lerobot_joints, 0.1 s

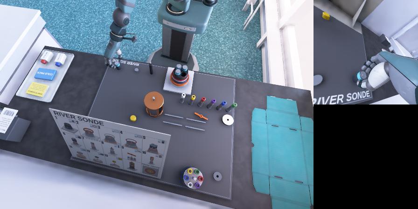R joints 25 19 125 0 0, 520 -195 58, 0 0 -100, 91 -42 0, 32, tips 15 23 124, 24 70 125, 7 71 125. Torso joints 484. Base. Camera 909 216 732, -33 -15 -93, -36 93 -2
{"j1.pos": 24.7, "j2.pos": 18.6, "j3.pos": 124.7, "j4.pos": -0.4, "j5.pos": -0.2, "grip.pos": 34, "thumb_x.pos": 15.0, "thumb_y.pos": 23.1, "thumb_z.pos": 124.1, "index_x.pos": 23.9, "index_y.pos": 69.9, "index_z.pos": 125.3, "middle_x.pos": 6.8, "middle_y.pos": 70.7, "middle_z.pos": 124.9, "t1.pos": 484.3, "forward.pos": 0.0, "left.pos": 0.0, "turn_left.pos": 0.0}

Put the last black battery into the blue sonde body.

{"j1.pos": 24.7, "j2.pos": 18.6, "j3.pos": 124.7, "j4.pos": -0.4, "j5.pos": -0.2, "grip.pos": 26, "thumb_x.pos": 14.9, "thumb_y.pos": 26.0, "thumb_z.pos": 124.1, "index_x.pos": 23.9, "index_y.pos": 64.8, "index_z.pos": 125.3, "middle_x.pos": 6.8, "middle_y.pos": 66.6, "middle_z.pos": 124.9, "t1.pos": 484.3, "forward.pos": 0.1, "left.pos": 0.0, "turn_left.pos": 0.0}
